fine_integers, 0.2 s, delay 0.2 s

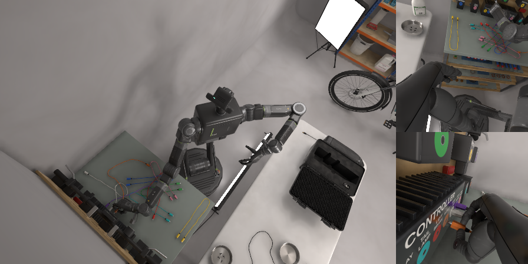R 293 -778 34, -4 -62 -78, -76 -49 43, 1, tips 18 35 107, 18 57 109, 7 45 62, -10 43 56, -22 42 50. L 236 134 258, -63 -41 -66, -71 65 27, 96, tips 15 12 123, 21 -106 124, 4 -106 125, -13 -107 122, -28 -104 102. Base. Camera 681 -562 1720, -41 26 -87, 33 94 13
29329,-77772,3409,22637,-10618,3168,149,1795,3450,10675,1832,5711,10850,668,4487,6188,-1032,4304,5557,-2214,4184,5022,23646,13375,25760,10442,-20452,1121,9600,1503,1199,12308,2110,-10567,12423,398,-10621,12530,-1255,-10690,12154,-2815,-10438,10221,0,0,0

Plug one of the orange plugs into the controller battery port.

29669,-78290,3449,22641,-10611,3183,3,1905,4919,9872,2239,4107,9656,670,4487,6208,-1045,4293,5543,-2170,4183,5024,23643,13379,25762,10432,-20447,1138,9600,1502,1199,12308,2109,-10566,12424,398,-10619,12530,-1255,-10692,12154,-2815,-10437,10222,9,8,0
